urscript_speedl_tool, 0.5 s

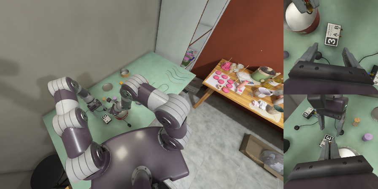R -261 709 319, -71 69 10, 15 0 99, 8. L -354 777 333, 29 92 -27, -68 1 -73, 80. Base. Camera 842, 0 83 56, 100 0 0

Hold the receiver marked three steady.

speedl(in_tool([0.000, 0.000, 0.000, 0.00, 0.00, 0.00]), a=5) # right
rq_move(255) # right
speedl(in_tool([-0.002, 0.001, 0.033, 0.00, 0.00, 0.00]), a=5) # left
rq_move(59) # left
set_base([0.000, 0.000, 0.000])
